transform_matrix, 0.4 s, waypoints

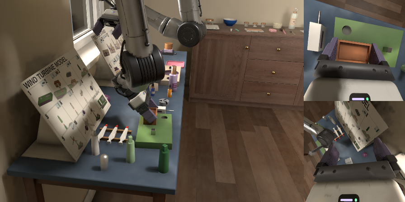R 281 -133 333, 13 75 -65, 99 -17 0, 94. L 28 -37 60, -61 -21 -77, -32 95 0, 80. Base. Camera -332 881 581, 33 -84 -43, -92 -38 3
right matrix: 0.115 0.985 0.128 0.281 0.639 -0.172 0.750 -0.133 0.760 -0.004 -0.650 0.333; gripper: 0.094
left matrix: -0.724 -0.322 -0.609 0.028 -0.248 0.947 -0.206 -0.037 0.643 0.002 -0.766 0.060; gripper: 0.080
base: 0.000 0.000 0.000

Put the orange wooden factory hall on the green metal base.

right matrix: 0.115 0.985 0.128 0.281 0.639 -0.172 0.749 -0.133 0.760 -0.004 -0.650 0.333
left matrix: -0.722 -0.331 -0.608 0.028 -0.255 0.944 -0.211 -0.037 0.643 0.003 -0.766 0.059; gripper: 0.094
